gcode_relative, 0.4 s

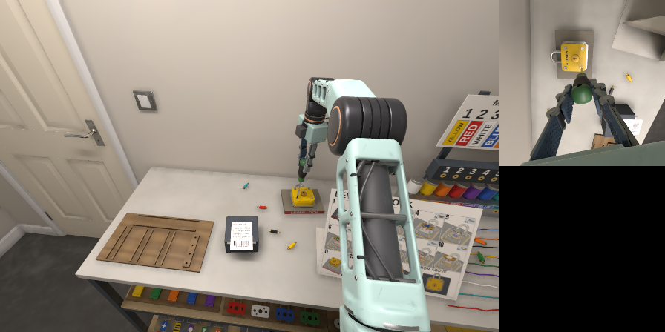R 678 27 248, 0 1 -100, -91 -42 0, 31. Base. Camera 4 146 774, 77 10 -63, 13 -99 0

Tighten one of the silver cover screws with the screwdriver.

G91 G1 X0.7 Y0.7 Z-0.2 A-0.1 B0.1 C-45.6 S0.0
